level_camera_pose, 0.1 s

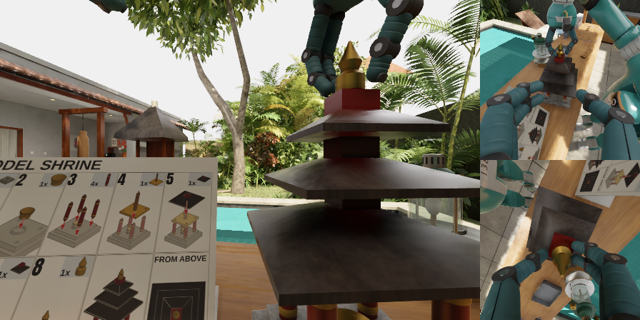R 122 -91 235, 0 100 -1, -41 1 91, 35, tips 0 -27 146, 12 25 147, -12 25 146. L -115 -170 181, 83 53 19, 22 0 -98, 50, tips 0 34 145, 12 -33 147, -12 -33 147. Base. Head -18 0. Camera 1110, 0 0 100, 100 0 0
R531477309500600499459501591035t500500500i500500500m500500500 L471458295583553519522500402050t500500500i500500500m500500500 B500500500 E500500

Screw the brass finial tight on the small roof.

R531477309501600499449501586027t500503499i500498500m500499500
